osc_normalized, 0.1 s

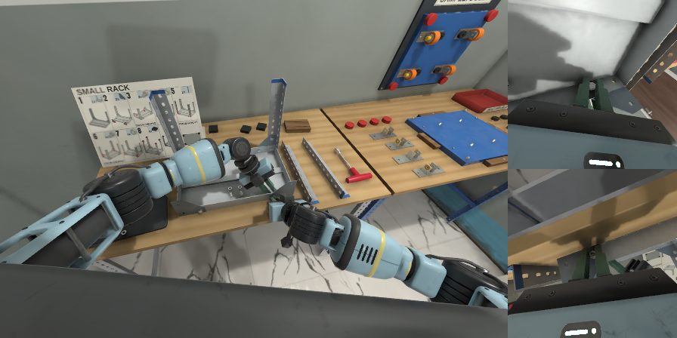R 489 -40 20, 69 30 -66, -28 95 14, 12. L 523 -26 23, -16 -58 -80, 24 -81 54, 12. Base. Head 5 49. Camera 142 6 575, 66 5 -75, 8 -100 0

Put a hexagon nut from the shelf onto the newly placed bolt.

[0.005, 0.004, -0.003, -0.077, -0.023, 0.003, 1.00, 0.000, 0.000, 0.000, 0.000, 0.000, 0.000, 0.96, 0.000, 0.000, 0.000, 0.000, 0.000]
